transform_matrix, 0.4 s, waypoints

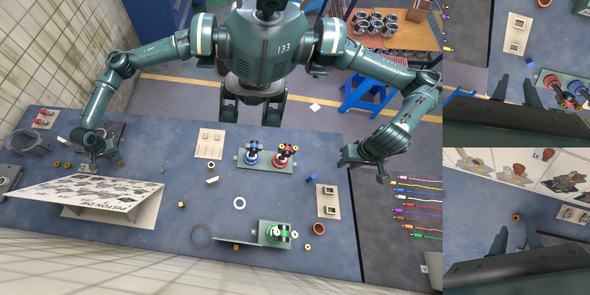R 432 -596 892, -1 -1 -100, 45 -89 0, 36. L 420 322 1032, -1 1 -100, -1 -100 -1, 32. Base. Camera 692 -55 1697, -41 -8 -91, -12 99 -4
right matrix: 0.891 0.453 -0.014 0.432 0.453 -0.892 -0.007 -0.596 -0.016 0.000 -1.000 0.892; gripper: 0.036
left matrix: 1.000 -0.010 -0.010 0.420 -0.010 -1.000 0.011 0.322 -0.010 -0.010 -1.000 1.032; gripper: 0.032
base: 0.000 0.000 0.000

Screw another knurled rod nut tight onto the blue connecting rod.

right matrix: 0.891 0.453 -0.014 0.437 0.453 -0.891 -0.007 -0.593 -0.016 0.000 -1.000 0.841
left matrix: 1.000 -0.010 -0.011 0.420 -0.010 -1.000 0.011 0.322 -0.011 -0.011 -1.000 1.033
